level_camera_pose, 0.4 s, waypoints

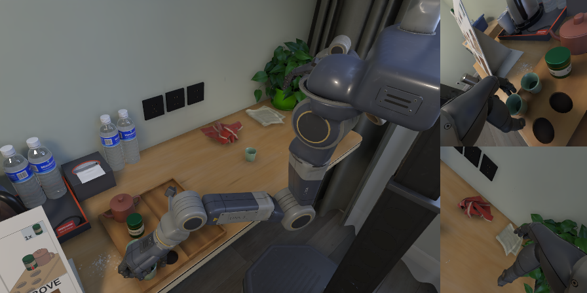R 342 489 1035, 0 100 0, -72 0 69, 96, tips 15 -12 123, 21 106 124, 4 106 125, -13 107 122, -28 104 102. L -158 677 362, 1 100 0, 96 -1 28, 61, tips 15 -8 124, 24 -84 125, 6 -85 125, -10 -41 61, -22 -40 55. Base. Camera 1472, 3 61 79, 100 -4 0
R585622509500600500428500569096t500500500i500500500m500500500r500500500l500500500 L460669341501600500596499528061t500500500i500500500m500500500r500500500l500500500 B500500500

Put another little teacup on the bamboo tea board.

L461665341501600500596499528063t500501500i500499500m500499500r500501504l500500503
